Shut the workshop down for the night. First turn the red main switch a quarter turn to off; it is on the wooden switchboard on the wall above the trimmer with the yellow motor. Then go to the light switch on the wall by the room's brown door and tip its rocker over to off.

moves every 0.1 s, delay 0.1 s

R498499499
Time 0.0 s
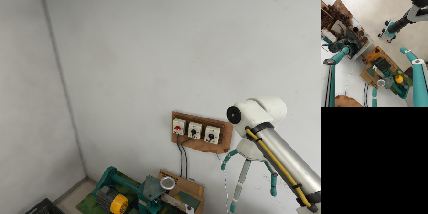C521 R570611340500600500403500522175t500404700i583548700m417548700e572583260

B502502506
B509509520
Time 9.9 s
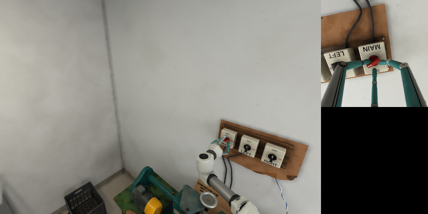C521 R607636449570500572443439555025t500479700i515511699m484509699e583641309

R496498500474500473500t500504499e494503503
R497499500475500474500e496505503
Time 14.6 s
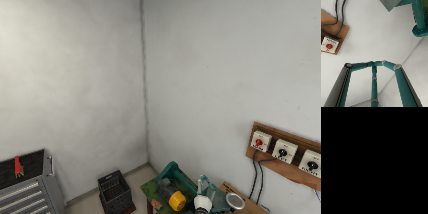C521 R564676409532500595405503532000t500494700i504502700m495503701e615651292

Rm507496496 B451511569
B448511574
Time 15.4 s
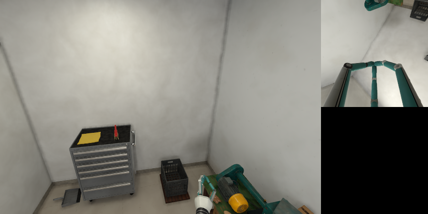C521 R565676409532500595405503532000t500494699i504502700m495502700e618651292

B440512586
B441512585
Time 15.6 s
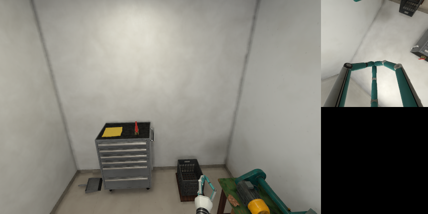C521 R566676409532500595405503532000t500494699i504502700m495502700e618651292

B442513583
B443513580
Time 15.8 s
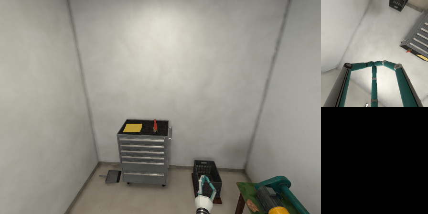C521 R566676409532500595405503532000t500494699i504502700m495502700e618651292

B446512577
B449511573
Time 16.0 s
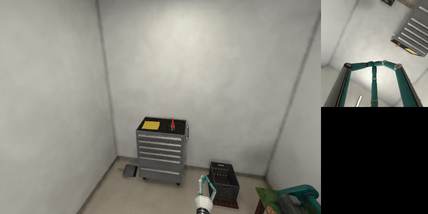C521 R566676409532500595405503532000t500494699i504502700m495502700e618651292

B452510569
B456510564
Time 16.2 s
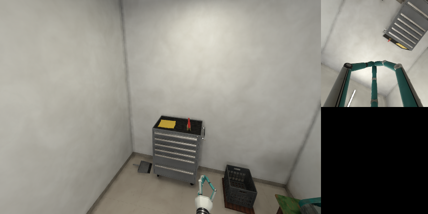C521 R566676409532500595405503532000t500494699i504502700m495502700e618651292

B460510558
B464509552
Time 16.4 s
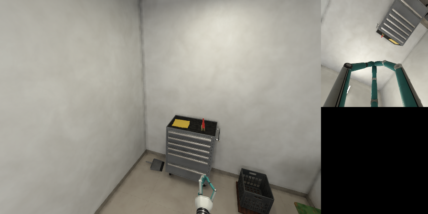C521 R566676409532500595405503532000t500494699i504502700m495502700e617651292

Rm506496497 B468508546
B473507539
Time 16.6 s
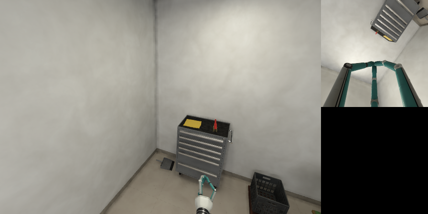C521 R566676409532500595405503532000t500494699i504502700m495502700e617651292

B478506532
B483504524
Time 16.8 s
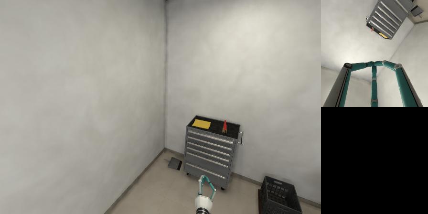C521 R566676409532500595405503532000t500493699i504502700m495502700e616651293

B488503517
Rt500504499 B494502509
